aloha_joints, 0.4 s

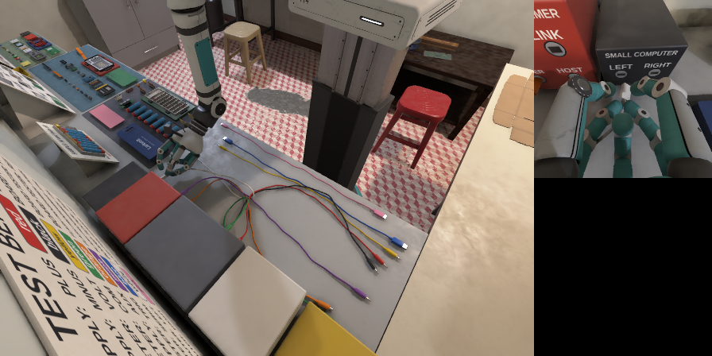R joints 33 84 96 -36 -58 144, 604 -197 45, 85 5 -53, -39 -61 -69, 23, tips 0 -29 146, 28 -9 147, 5 7 147, 12 -17 93, -8 -3 147. Torso joints 940. Base. Camera 717 393 669, -40 -44 -80, -72 70 -3
[0.568, 1.470, 1.678, -0.629, -1.018, 2.511, 0.15, 0.000, -0.029, 0.146, 0.028, -0.009, 0.147, 0.005, 0.007, 0.147, 0.012, -0.017, 0.093, -0.008, -0.003, 0.147, 0.940, 0.000, 0.000, 0.000]

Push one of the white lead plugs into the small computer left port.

[0.566, 1.480, 1.674, -0.623, -1.043, 2.354, 0.14, 0.000, -0.029, 0.146, 0.028, -0.009, 0.147, 0.003, 0.005, 0.145, 0.012, -0.017, 0.093, -0.006, -0.002, 0.145, 0.940, 0.000, 0.000, 0.000]
